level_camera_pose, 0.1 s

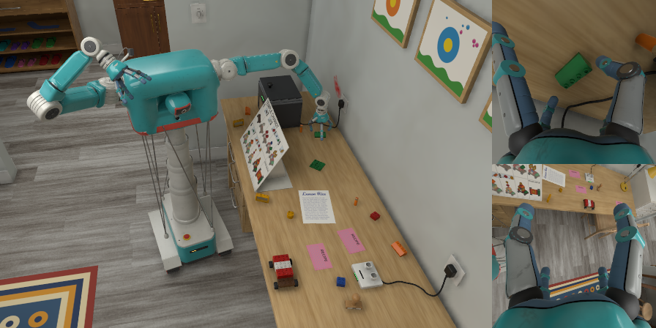R -405 803 1322, 70 67 -26, -48 16 -87, 126, tips 0 -73 123, 72 0 123, 0 72 123, -72 0 123. L 430 1365 1831, 8 99 7, -100 8 4, 81, tips 0 47 123, 95 0 110, 0 -47 123, -93 0 111. Base. Camera 1412, 1 67 75, 100 -1 0
R399701580570567474452516413126t500500500i500500500m500500500r500500500 L607841708508599507400508504081t500500500i500500500m500500500r500500500 B500500500

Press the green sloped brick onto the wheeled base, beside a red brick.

L608841708508599508400508504082t500501500i502500499r498500498
